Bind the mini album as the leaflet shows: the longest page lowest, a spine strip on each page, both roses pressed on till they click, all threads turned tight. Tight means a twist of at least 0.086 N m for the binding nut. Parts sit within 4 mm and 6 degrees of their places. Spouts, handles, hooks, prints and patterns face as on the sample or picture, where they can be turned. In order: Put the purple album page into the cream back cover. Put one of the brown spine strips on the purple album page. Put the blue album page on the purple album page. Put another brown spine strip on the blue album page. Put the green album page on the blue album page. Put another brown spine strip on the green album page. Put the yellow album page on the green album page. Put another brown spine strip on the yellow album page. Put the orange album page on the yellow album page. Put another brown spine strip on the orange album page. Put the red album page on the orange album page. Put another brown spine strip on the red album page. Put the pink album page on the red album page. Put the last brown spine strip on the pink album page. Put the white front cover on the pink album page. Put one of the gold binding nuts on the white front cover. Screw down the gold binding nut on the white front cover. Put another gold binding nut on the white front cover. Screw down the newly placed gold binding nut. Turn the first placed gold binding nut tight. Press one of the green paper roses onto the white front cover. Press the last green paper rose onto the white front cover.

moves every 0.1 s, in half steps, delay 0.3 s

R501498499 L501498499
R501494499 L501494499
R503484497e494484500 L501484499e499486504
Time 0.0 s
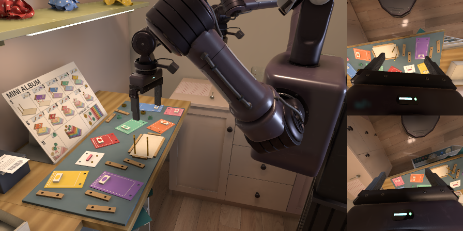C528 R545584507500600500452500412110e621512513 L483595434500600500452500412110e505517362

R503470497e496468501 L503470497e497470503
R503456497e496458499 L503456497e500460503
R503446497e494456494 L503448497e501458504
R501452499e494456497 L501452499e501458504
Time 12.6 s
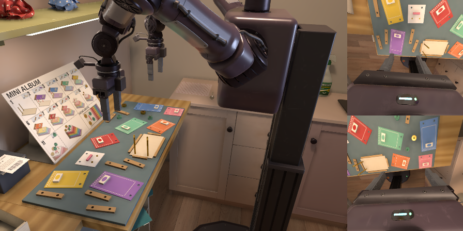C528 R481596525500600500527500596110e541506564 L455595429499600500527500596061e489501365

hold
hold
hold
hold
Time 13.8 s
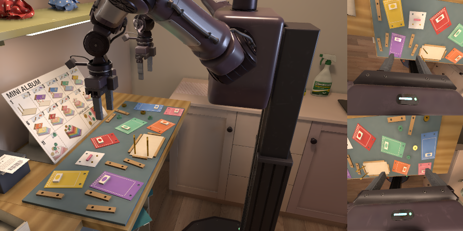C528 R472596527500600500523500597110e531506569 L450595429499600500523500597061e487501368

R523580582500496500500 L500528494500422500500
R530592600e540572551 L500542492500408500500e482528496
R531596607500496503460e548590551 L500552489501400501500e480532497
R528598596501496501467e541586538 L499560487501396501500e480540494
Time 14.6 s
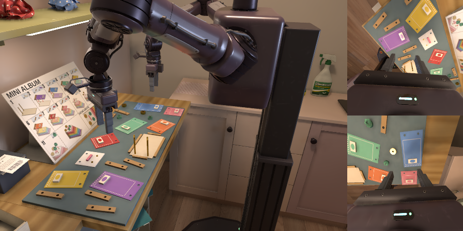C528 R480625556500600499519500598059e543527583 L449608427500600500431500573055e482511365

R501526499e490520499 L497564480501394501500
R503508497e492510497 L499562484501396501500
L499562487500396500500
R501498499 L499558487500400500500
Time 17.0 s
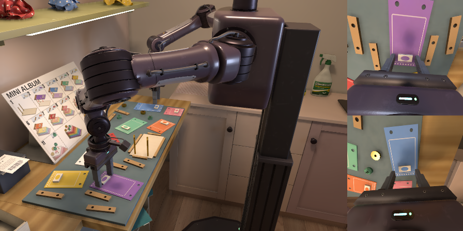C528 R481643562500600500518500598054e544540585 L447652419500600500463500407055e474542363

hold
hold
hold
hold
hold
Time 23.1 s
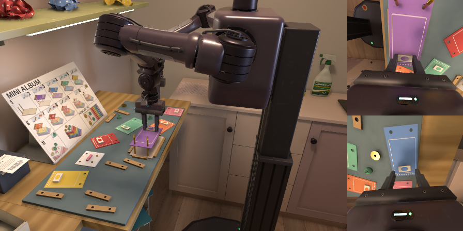C528 R481643562500600500518500598054e544540585 L480642483500600500403500524039e465535421

L501510499e501504507
Le503498508
hold
hold
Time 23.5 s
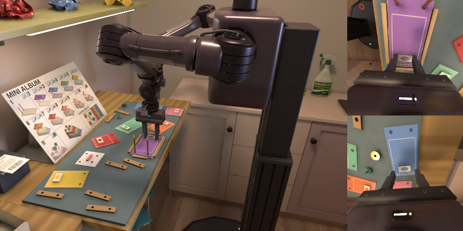C528 R481643562500600500518500598054e544540585 L480651483500600500403500525039e465541423

hold
hold
hold
L501484496
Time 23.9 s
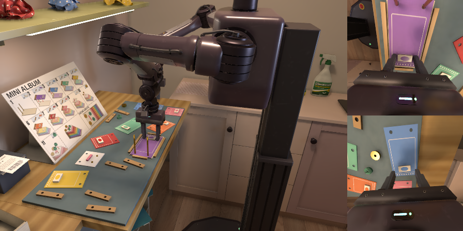C528 R481643562500600500518500598054e544540585 L480651483500600500403500525049e466540423

L500466492500500500540
L494440477500504500540
L489418458500508500540
L480418426500510500540e496436417
L473432402500514500540e503440401
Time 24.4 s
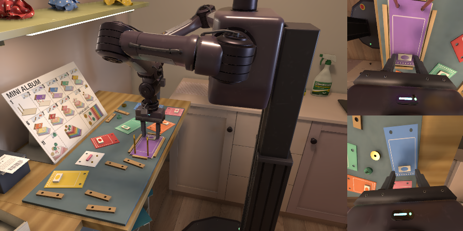C528 R481643562500600500518500598054e544540585 L480648483500600500403500525049e465538422

L467456388500518500531e508458387
L466482384500520500500e516478388
L470506397500518500500e517494407
L476526414500514500500e514510432
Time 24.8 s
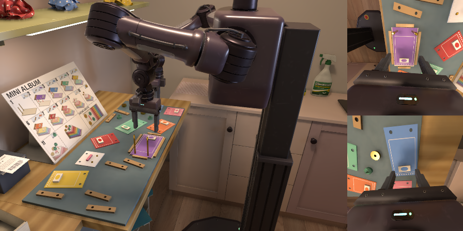C528 R481643562500600500518500598054e543540585 L476631468500600500405500532083e465525404

L484550442500508500500e503532460
L493564467499504501500e493556482
L497552486e492550494
L499532496500500500500e494526503
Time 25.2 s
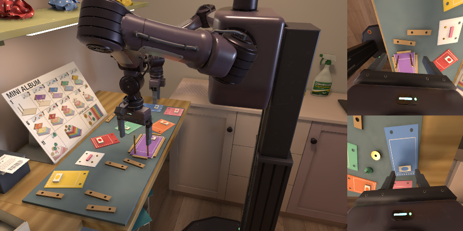C528 R481643562500600500518500598054e544540585 L468633444500600501411499545100e468525381

L501514499
hold
hold
hold
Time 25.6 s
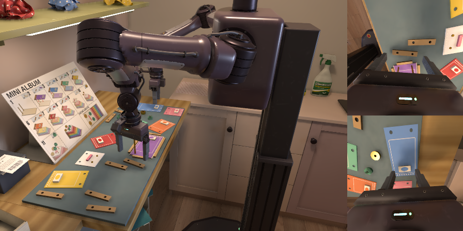C528 R481643562500600500518500598054e544540585 L467643442500600500411500546100e467532380

L501504499
L500512500e497522497
L501524499e496534499
L503532497e496534501
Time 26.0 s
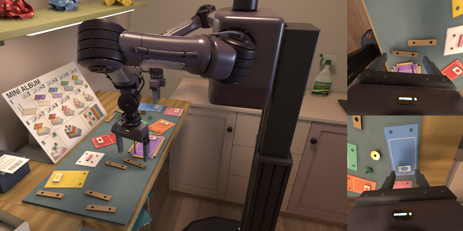C528 R481643562500600500518500598054e544540585 L468643442500600500411500546100e467532380

L501532499
L501526499
L501516499
hold
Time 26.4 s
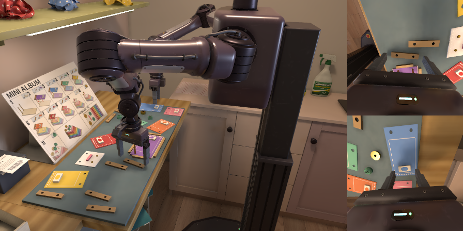C528 R481643562500600500518500598054e544540585 L468649442500600500411500546100e466539380

L500500497
L500500497500500500474
hold
hold
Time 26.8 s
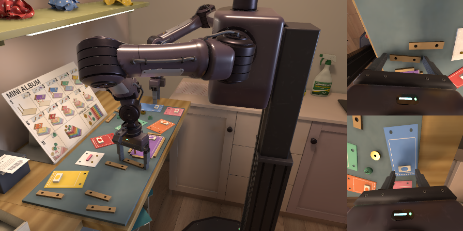C528 R481643562500600500518500598054e544540585 L467652442500600500411500546100e466541381

hold
hold
hold
hold
hold
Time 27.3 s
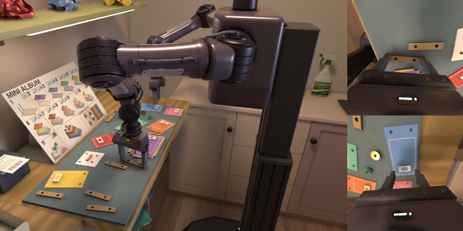C528 R481643562500600500518500598054e544540585 L467653442500600500411500546086e466541381

L501484499
L503466500
L506440506500498500500
L508418514500492500500
L518404535500480500500e501450518
L527406552500472500500
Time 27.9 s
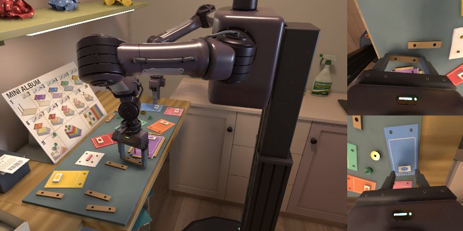C528 R481643562500600500518500598054e544540585 L468647442500600500411500546085e467537379

L524422549499474501500
L517444537499480499500
L510476518
L503500503500496500500
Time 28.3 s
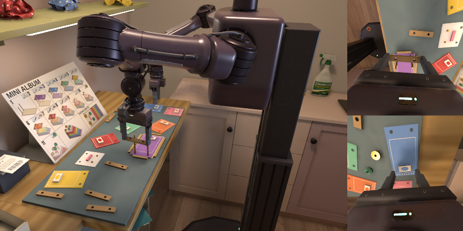C528 R481643562500600500518500598054e544540585 L471629450499600501406499534085e467529383

L503508497
hold
L501502499
hold
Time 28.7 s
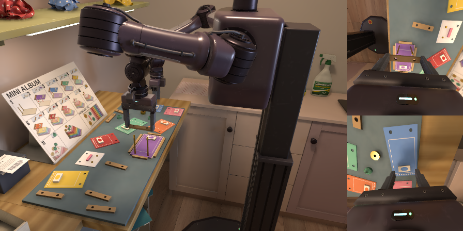C528 R481643562500600500518500598054e544540585 L473623455500600499403500524085e466527387

hold
hold
L501504496
L501512496501502501500
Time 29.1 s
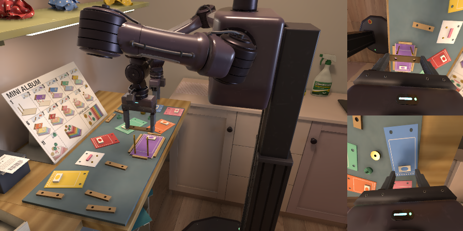C528 R481643562500600500518500598054e544540585 L473624455500600500403500525085e466527387

L503524497
L503534497
L501538499
L501536499
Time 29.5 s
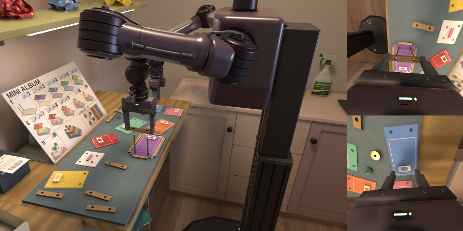C528 R481643562500600500518500598054e544540585 L473626455499600500403499525085e466528387

L501524499
L501512499
hold
hold
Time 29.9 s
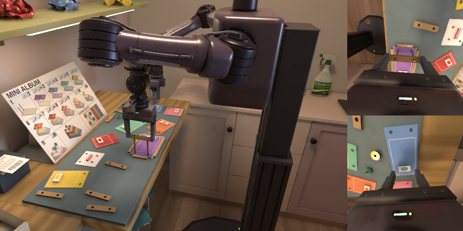C528 R481643562500600500518500598054e544540585 L473634455499600500403499525085e465533389

hold
R501504496 L503508497
R501512496 L501518496e499506510
R501522496 L500534497e496514510
R501530496 L501548499e494524511
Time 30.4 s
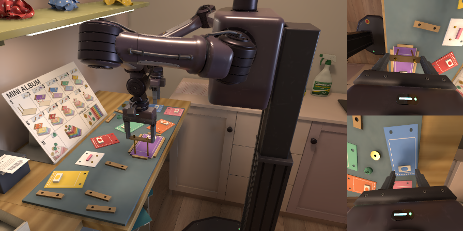C528 R481643562500600500518500598054e544540585 L473635455499600500403499525085e465533389

R503530497 L503554497
R501524499 L501550499
R501512499 L501534499
R503504497 L503518497500498500500
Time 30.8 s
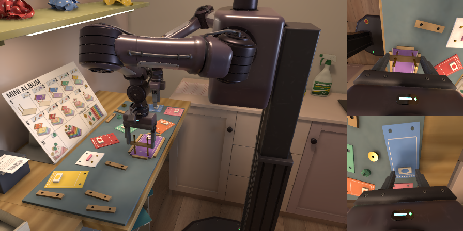C528 R481649562500600500518500598054e541542584 L473644455499600500403499525085e464538392

L503508497
hold
hold
R501498499500500500474 L501498499500500500510
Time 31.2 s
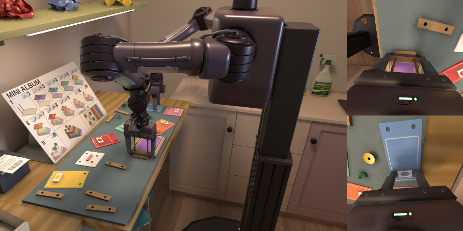C528 R481652562500600500518500598054e540542584 L473651455499600500403499525085e463542393

hold
hold
hold
hold
hold
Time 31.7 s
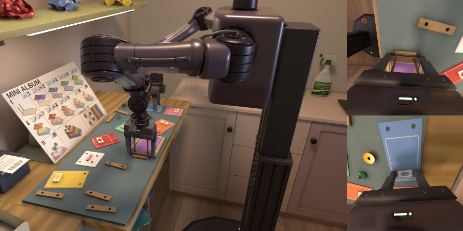C528 R481652562500600500518500598041e540542584 L473651455499600500403499525086e463542393

hold
hold
hold
R500498497
hold
R500496497
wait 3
R501484499 L500484497
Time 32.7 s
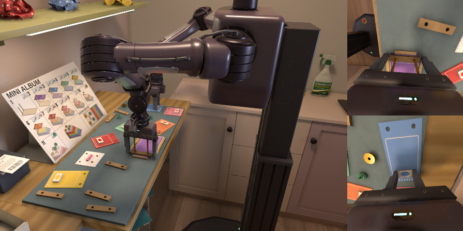C528 R481652562500600500518500598039e540542584 L473651455499600500403499525095e463542393

R501466496 L500466497
R501438482500494500500 L503440497
R503416466501484499500 L503420497
R501410439501470499500 L501420496e508452489
R501418411500456500500 L500434494500500500505
